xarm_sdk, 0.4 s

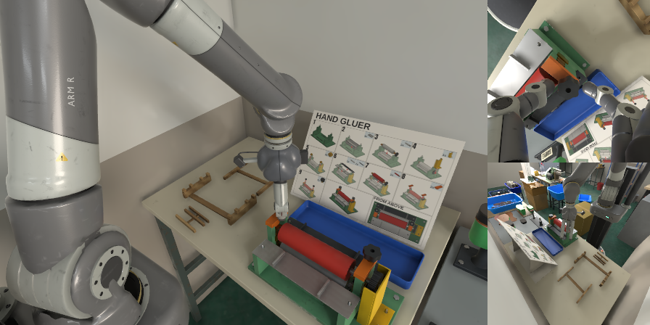R 479 -80 1027, 0 0 -100, 84 54 0, 42, tips 0 -34 176, 30 125 157, 0 31 178, -30 124 157. Base. Camera 16 -368 1518, 64 54 -55, 59 -80 -10
arm.set_servo_cartesian([479.4, -80.4, 1026.6, 180.0, 0.1, 123.0])
arm.set_gripper_position(235)
arm.move_thumb(0.0, -33.9, 175.9)
arm.move_index(30.3, 124.6, 157.0)
arm.move_middle(0.0, 31.5, 178.2)
arm.move_ring(-30.3, 124.3, 157.0)
base.move(0.0, 0.0, 0.0)

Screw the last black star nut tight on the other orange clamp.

arm.set_servo_cartesian([479.2, -80.5, 1026.7, 180.0, 0.1, 120.0])
arm.set_gripper_position(97)
arm.move_thumb(0.0, -25.8, 175.9)
arm.move_index(30.3, 124.7, 157.1)
arm.move_middle(0.0, 23.1, 178.2)
arm.move_ring(-30.3, 123.9, 157.5)
